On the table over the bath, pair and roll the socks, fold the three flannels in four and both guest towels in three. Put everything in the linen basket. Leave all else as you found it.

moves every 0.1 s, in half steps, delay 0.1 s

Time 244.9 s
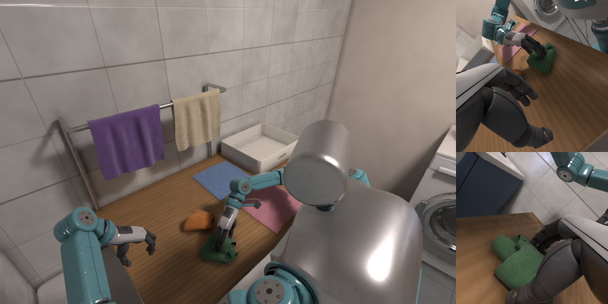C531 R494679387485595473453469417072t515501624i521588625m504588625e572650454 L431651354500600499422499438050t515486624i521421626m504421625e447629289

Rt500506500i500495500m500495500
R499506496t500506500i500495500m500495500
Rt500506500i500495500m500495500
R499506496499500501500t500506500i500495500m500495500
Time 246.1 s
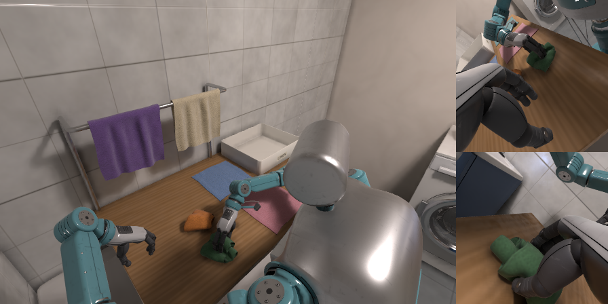C531 R493680385483594471454467418038t515518625i521571626m504571625e572652453 L431651354500600499422499438050t515486624i521421626m504421625e447629289

Rt500505500i500493500m500494500
R499506496499500501500t500506500i500493500m500494500
R499506499t500506499i500492499m500494499
Rt500507499i500491499m500494499
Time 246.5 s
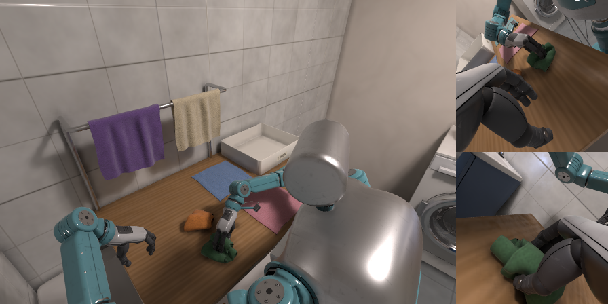C531 R493681384483594470454466418028t515522625i521565626m504565626e572652453 L431651354500600499422499438050t515486624i521421626m504421625e447629289

Ri500491499m500494500
R500504500t500505500i500497499m500494500
Rt500501500m500493499
Rt501504499i499493498m500497498
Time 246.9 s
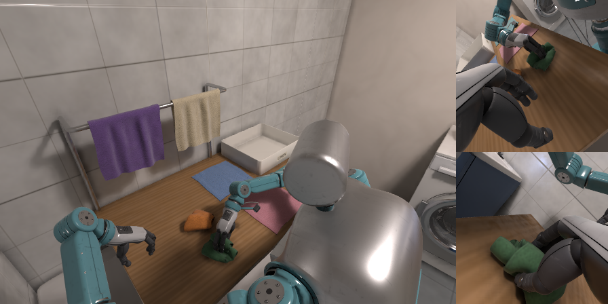C531 R493681384482594470454465418023t515524625i522562626m504562627e572653452 L431651354500600499422499438050t515486624i521421626m504421625e447629289

Rt501508498i499490498m500496498
Rt501509498i499490498
hold
hold
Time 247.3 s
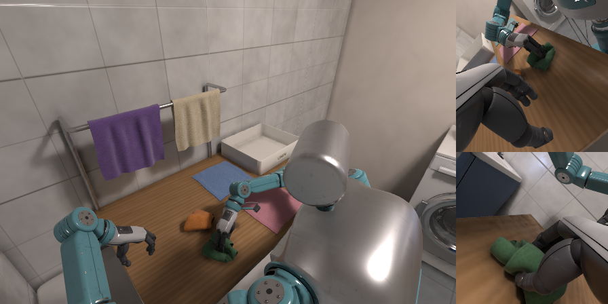C531 R493681384482594470454465418020t515525624i521560626m504561626e572653452 L431651354500600499422499438050t515486624i521421626m504421625e447629289

R501490501
R503470503
R504450507501502499500
R507436510501508499500t501508499e502462520
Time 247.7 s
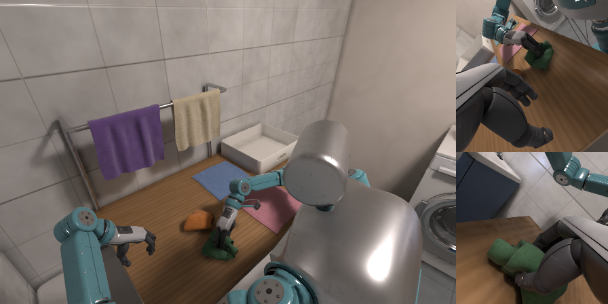C531 R493675385483594470453466419018t515526624i521558626m504560626e572650454 L431651354500600499422499438050t515486624i521421626m504421625e447629289

R513434523501518499500e518456529
R516438539501526499500m500497499e535458533
R520446552501528499500i500493498m500496499
R518452559501528499500t502508499
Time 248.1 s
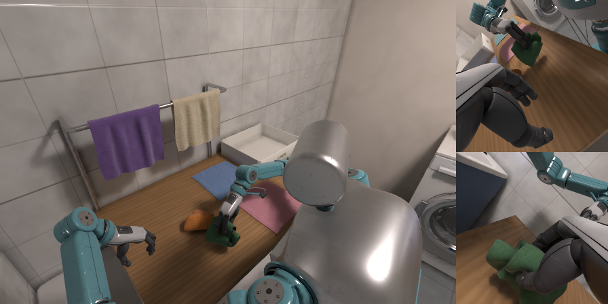C531 R496662393479595475440467427018t514526624i521557626m504560626e578641460 L431651354500600499422500438050t515486624i521421626m504421625e447629289

R519460563500528497500
R519464566500528497500t502509498i499493498
R520468568501530499500t502510498m501496499
R522470566501532499500i499493498
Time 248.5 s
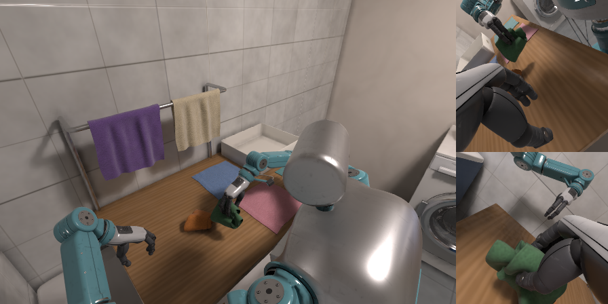C531 R500654407475595481425469441017t513526625i521557626m504559626e590635465 L431651354500600499422500438050t515486624i521421626m504421625e447629289

R520472568501532499500
R519474569500534497500
R519476569500534497500m500496498
R519478569501534499500
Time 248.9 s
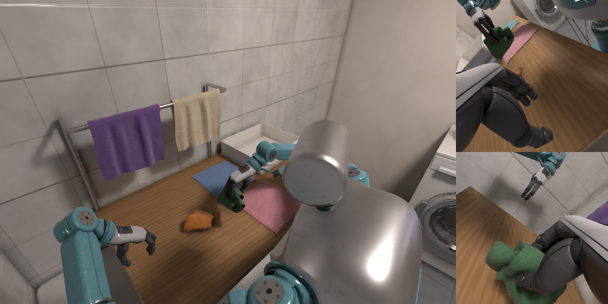C531 R505648422473595487413470462017t512526625i521556626m505559626e601630466 L431651354500600499422500438050t515486624i521421626m504421625e447629289

R519480572501534499500e547474501
R519484572500534497500e543474500
R516488566500530497500
R514492557501526499500
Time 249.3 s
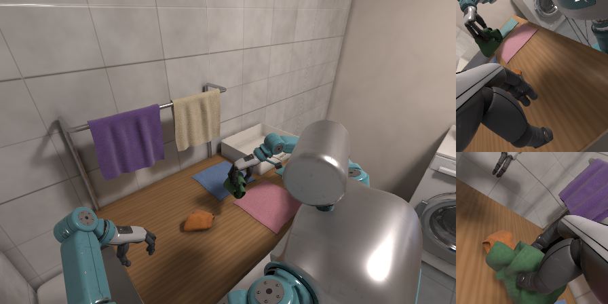C531 R509644437472596494406471484016t512526625i521556626m505558626e611626466 L431651354500600499422500438050t515486624i521421626m504421625e447629289

R510496544501520499500
R508498530501514499500
R503500516
hold
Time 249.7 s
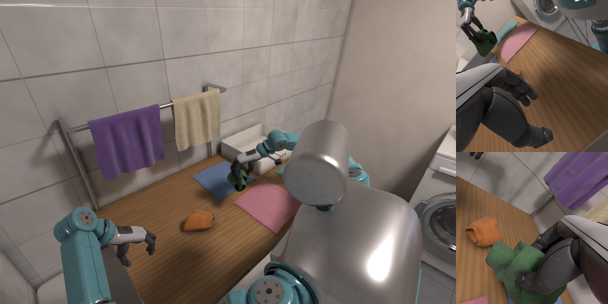C531 R510644444472596498404472494016t512526625i521556626m505558626e614625466 L431651354500600499422499438050t515486624i521421626m504421625e447629289

R500500500
hold
R501498501500502500500
R506496516500506500500
R512494532500510500500
R520490546499516499500
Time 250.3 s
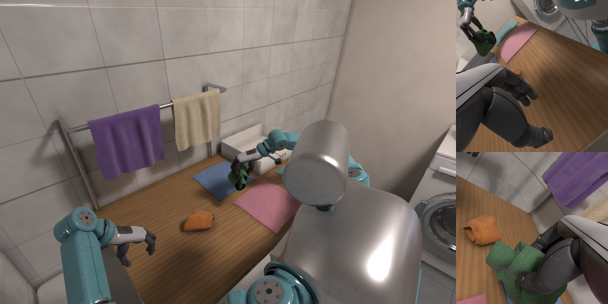C531 R511643447472596499404472496016t512526625i521556626m505558626e616624466 L431651354500600499422499438050t515486624i521421626m504421625e447629289

R524488559499520499500
R525486567500522497500
R524488572500524497500
R524488575500524497500
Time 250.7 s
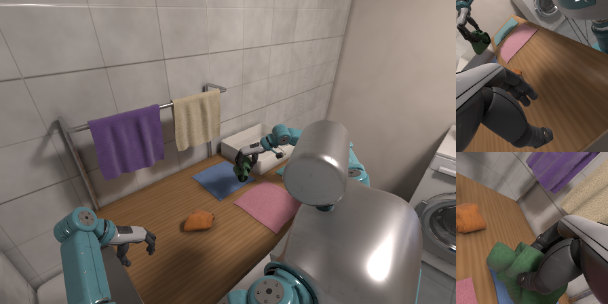C531 R516641459474596502404474510016t512526625i521556626m505558626e622622464 L431651354500600499422500438050t515486624i521421626m504421625e447629289

R524488575500524500500
R521490575500526500500
R520492573500526497500
R519494575500524497500
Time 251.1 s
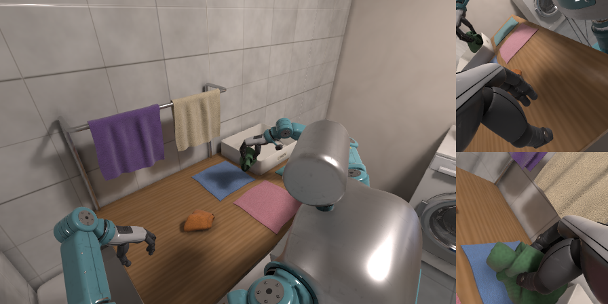C531 R521639476475597506407474528016t512526625i521556626m505558626e625621463 L431651354500600499422499438050t515486624i521421626m504421625e447629289

R517494576501524499500
R517498579501524499500e496492501
R516500577501520499500
R516500577500518500500i500493498
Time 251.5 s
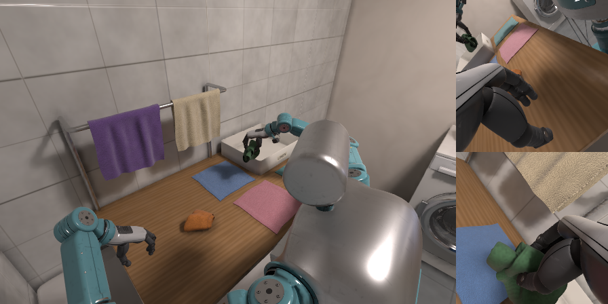C531 R525638493478597510413476543016t512526625i521556626m505558626e624620463 L431651354500600499422499438050t515486624i521421626m504421625e447629289

R514502576500516500500
R513500577500514500500
R513500577501514499500
R513502577503514500500
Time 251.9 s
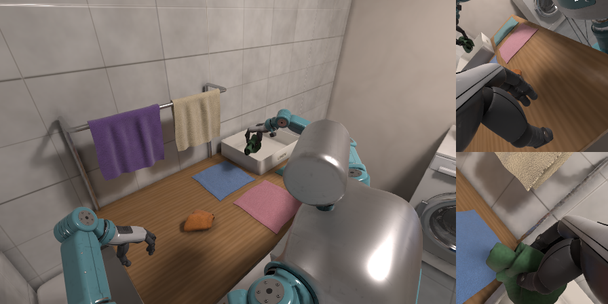C531 R529638509480597512418476553016t512526625i522555626m505558626e621621465 L431651354500600499422499438050t515486624i521421626m504421625e447629289

R511502579501514501500
R508502578500514500500t504510498
R506504578501516499500
R501506577503516500500
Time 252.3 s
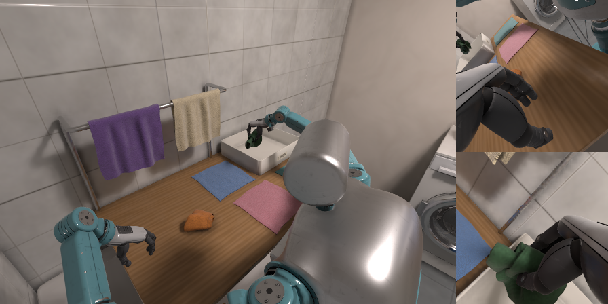C531 R531638526481597514424476561016t512526625i522555626m505558626e613621466 L431651354500600499422499438050t515486624i521421626m504421625e447629289

R497504578503518500500
R484508576501518501500
R472514571501518501500
R467532559503514500500
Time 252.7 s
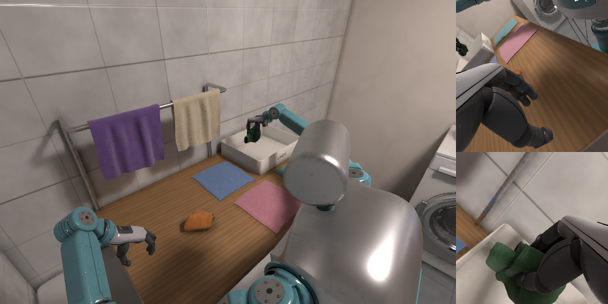C531 R529640543482597516432476569016t512526625i522555626m505558626e598620467 L431651354500600499422499438050t515486624i521421626m504421625e447629289

R466548546504508502500
R468560536505504503500
R473568530505504503500
R480574520
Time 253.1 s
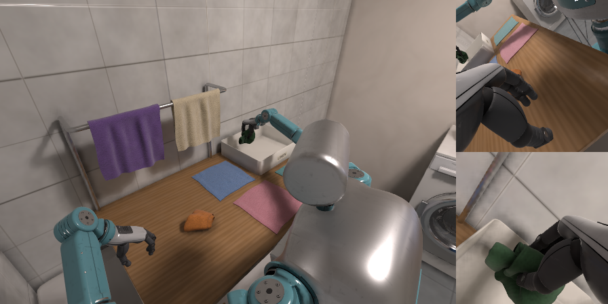C531 R523651552482597519436474572016t512526625i522555626m505558626e583621466 L431651354500600499422499438050t515486624i521421626m504421625e447629289

R485576513504502502500
R490578507504502502500
R493578501
R499568493
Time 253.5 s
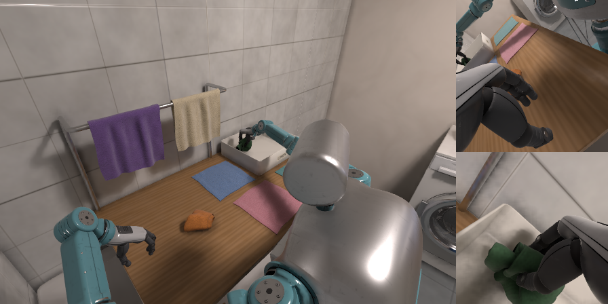C531 R520668554481596521437472573016t512526625i522555626m505558626e575625463 L431651354500600499422499438050t515486624i521421626m504421625e447629289

R501554483
R505540482499502499500e560544510
R504530480e544524507
R501516486e524510503
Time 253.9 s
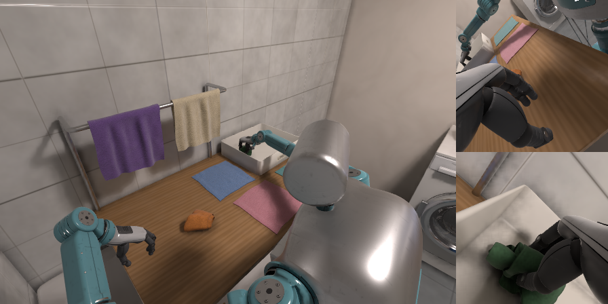C531 R520678551482596521438472573016t512526625i522555626m505558626e584633464 L431651354500600499422499438050t515486624i521421626m504421625e447629289

Rm500496499e508504500
hold
hold
R500506500
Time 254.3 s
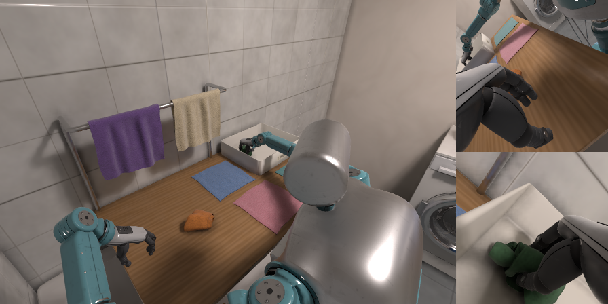C531 R520679550482596521438472573016t512526625i522556626m505558626e586634464 L431651354500600499422500438050t515486624i521421626m504421625e447629289

hold
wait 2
Rt503509499i499495498m500497499
R500506500497498497500t503499500i499507500m499508500
R500504500t503485501i499525501m499521501
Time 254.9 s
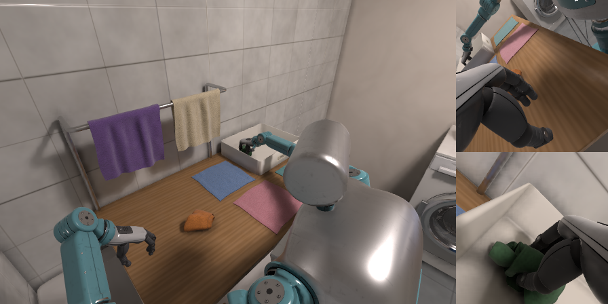C531 R520679550482596521438472573017t512525625i522556626m504559626e585633464 L431651354500600499422499438050t515486624i521421626m504421625e447629289

Rt503477499i499532499m500526500
R500500500499502499500t502478499i500529498m500527499
Ri500520497m501521498
R500502500497500497500t500490499i500506499m500509499
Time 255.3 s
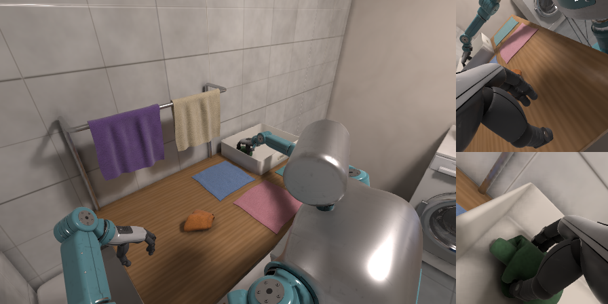C531 R520679550483596520437474573070t515505625i521591626m504589626e584633464 L431651354500600499422499438050t515486624i521421626m504421625e447629289

Rt500493499i500499500m500501500
R500502500m500497500
R501500501499500499500i500498500
Rt500499500
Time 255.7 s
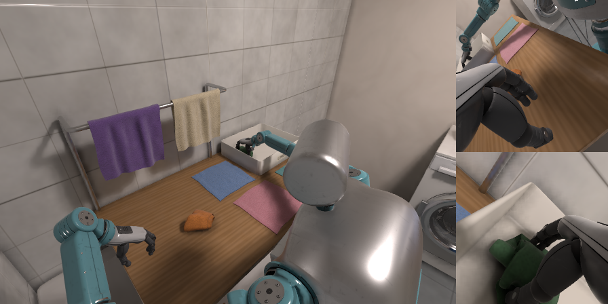C531 R520679550484597519437475574080t515498624i521593625m504593625e582632464 L431651354500600499422499438050t515486624i521421626m504421625e447629289

R499500501m500499500
R499498501497500500500t500501500
Rt500502500
R499498499499500499500t500503500
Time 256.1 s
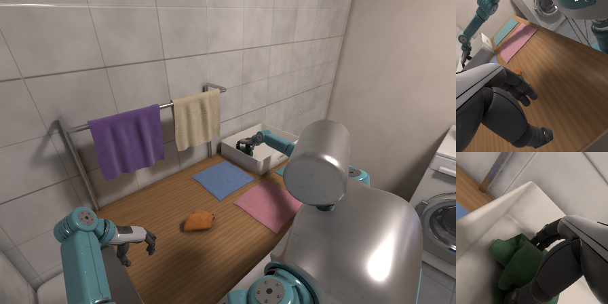C531 R520679550485597517437477574079t515498624i521592625m504592625e580631463 L431651354500600499422499438050t515486624i521421626m504421625e447629289

hold
R501498501499500499500t500502500
hold
R499498501499500499500
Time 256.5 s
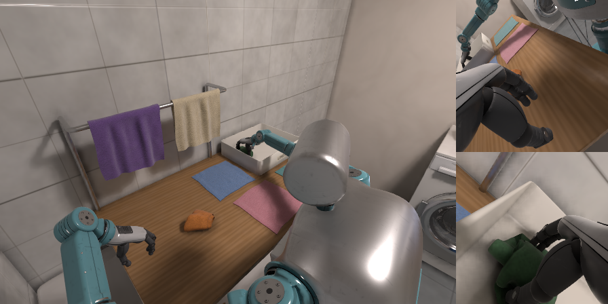C531 R520678550486598516437478574076t516501624i521592625m504592625e579630463 L431651354500600499422499438050t515486624i521421626m504421625e447629289

hold
hold
hold
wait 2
R500486500499500499500
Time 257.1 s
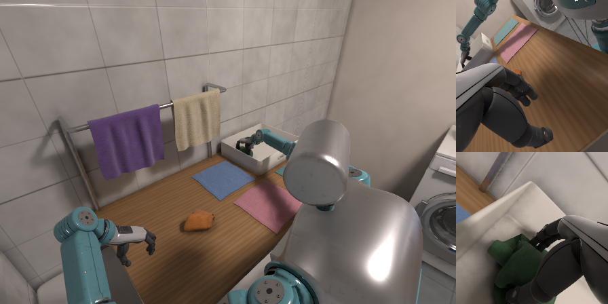C531 R520678550486598516436479574076t516501624i521592625m504592625e577629463 L431651354500600499422499438050t515486624i521421626m504421625e447629289

R501470499496500496500
R503454497493500495500
R506446495492500494500
R513440494492502494500
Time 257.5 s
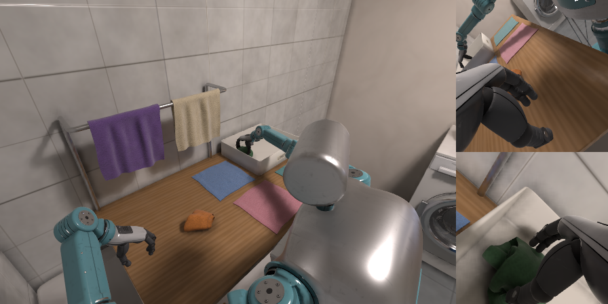C531 R521671550489599512436483575076t516501624i521592625m504592625e575623463 L431651354500600499422499438050t515486624i521421626m504421625e447629289

R522440491493506493500
R535446491493508493500
R542452490492510494500
R545454487490512495500
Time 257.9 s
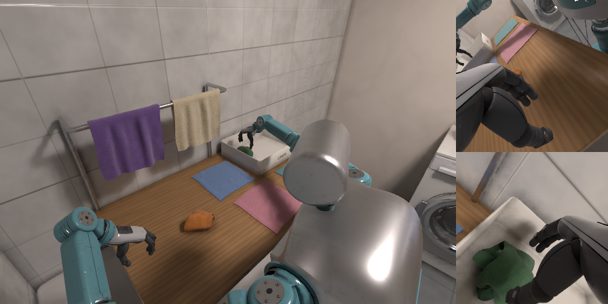C531 R527659548494600508439490578076t516501624i521592625m504592625e585620466 L431651354500600499422500438050t515486624i521421626m504421625e447629289

R548460484492514494500
R546468483493516495500
R542476484493516495500
R532484488495512497500
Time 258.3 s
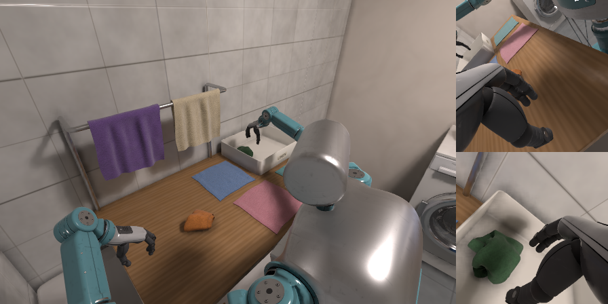C531 R537651544498600503448497585076t516501624i521592625m504592625e596618467 L431651354500600499422500438050t515486624i521421626m504421625e447629289

R522490491496508498500
R513494496
hold
R500500500499500499500
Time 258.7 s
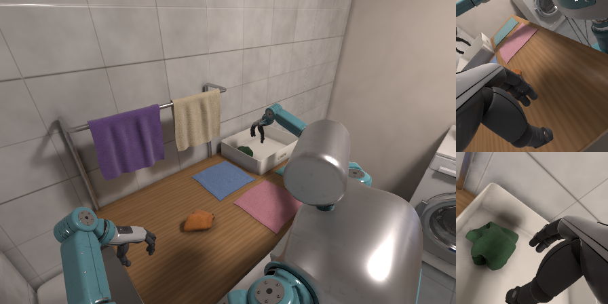C531 R541649542500600500452499588076t516501624i521592625m504592625e598618468 L431651354500600499422499438050t515486624i521421626m504421625e447629289

R497500500
hold
hold
R490506504503496503500t500499500i500501500m500501500
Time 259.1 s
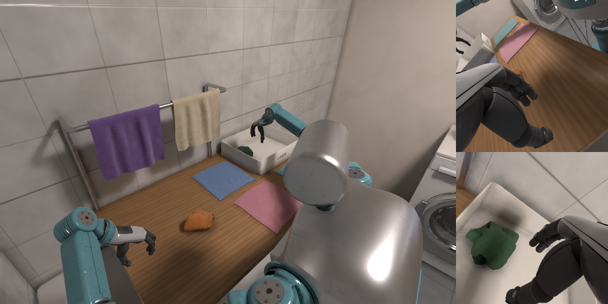C531 R541649542500600500452500588076t516501624i521592625m504592625e598618468 L431651354500600499422499438050t515486624i521421626m504421625e447629289

R480514507507494505500t500494500i500506500m500506500
R471522513508490506500e492508500
R465530515511486509500e489512499
R462536515514484509500
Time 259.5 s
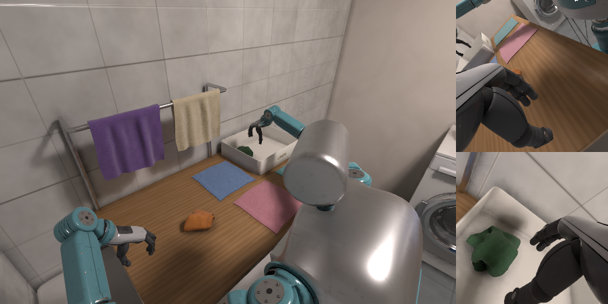C531 R536652545496600504447494585086t515496624i521598625m504597625e595620467 L431651354500600499422499438050t515486624i521421626m504421625e447629289

R464542511515482511500m500501500
R471550507515484511500
R480556505515486511500
R487558501515492511500
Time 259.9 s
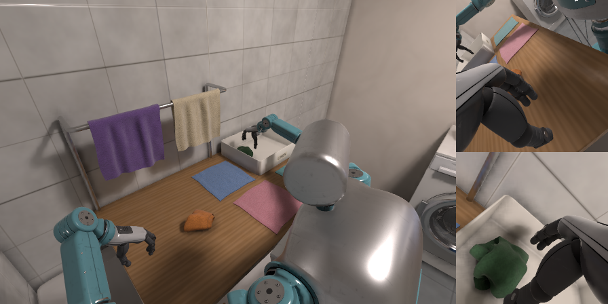C531 R528662547488598514438482576088t515495624i521598625m504598625e596627467 L431651354500600499422499438050t515486624i521421626m504421625e447629289

R490558498511496509500
R493554498505498506500
R496546501503500503500
R499536501
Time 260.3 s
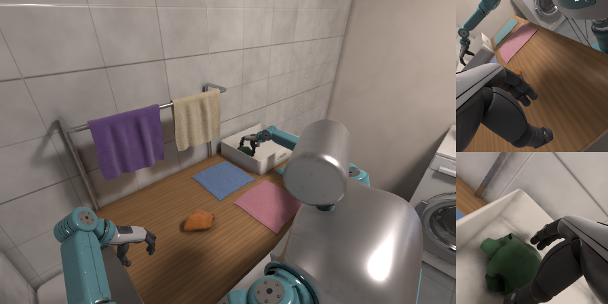C531 R526674547482596520437473573088t515495624i521598625m504598625e597633466 L431651354500600499422499438050t515486624i521421626m504421625e447629289

R499524501
R500512500
R500504500
hold
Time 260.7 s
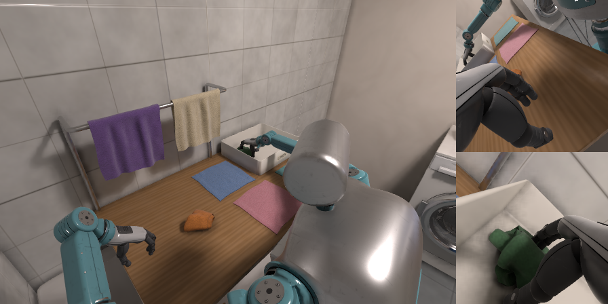C531 R526678547482596521437473573088t515495624i521598625m504598625e597635465 L431651354500600499422499438050t515486624i521421626m504421625e447629289

hold
R499500501t500505500i500496500m500497500
Rt500508500i500493500m500495500
R497500503t500507500i500493500m500495500
R497502503t499507500i500493500m500495500
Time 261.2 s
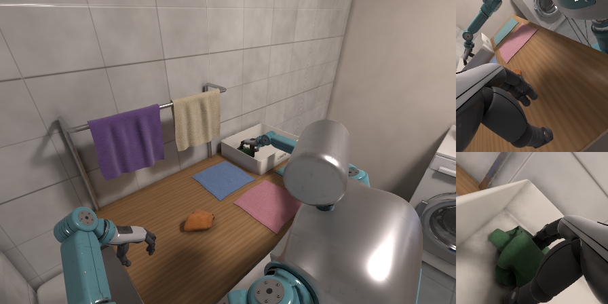C531 R526678548482596521437473573077t516501624i521593625m504595625e596635465 L431651354500600499422499438050t515486624i521421626m504421625e447629289

R497502503t499507500i500493500m500495500
R499502501t500507500i500493500m500495500
R499502501t500506500i500494500m500495500
R500502503t500505500i500494500m500495500
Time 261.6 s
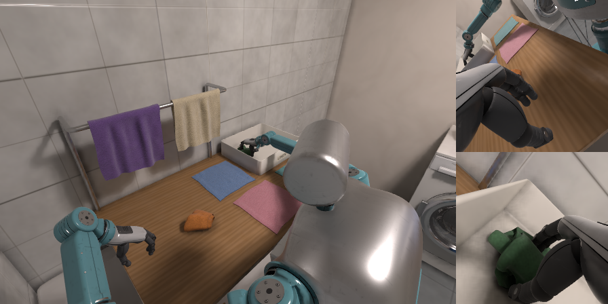C531 R526678548482596521437473573062t515509624i521585625m504589625e595635465 L431651354500600499422499438050t515486624i521421626m504421625e447629289

R498502504t500504500i500494500m500495500
Rt500504500i500495500m500495500
R499502501t500504500i500495500m500495500
R497502503t500504500i500495500m500495500
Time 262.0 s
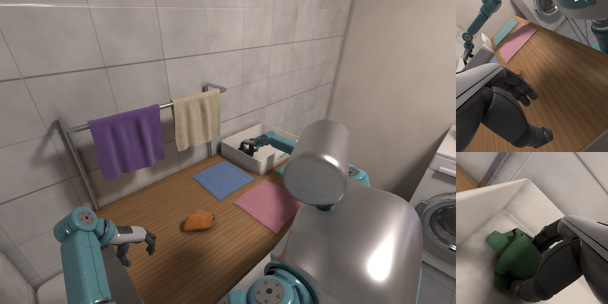C531 R525679549482596521437473573051t515514624i521578625m504582625e593635465 L431651354500600499422499438050t515486624i521421626m504421625e447629289

R497502503i500495500m500495500
R499504501t500504500i500496500m500495500
R499504501i500496500m500495500
Rt500503500i500496500m500495500
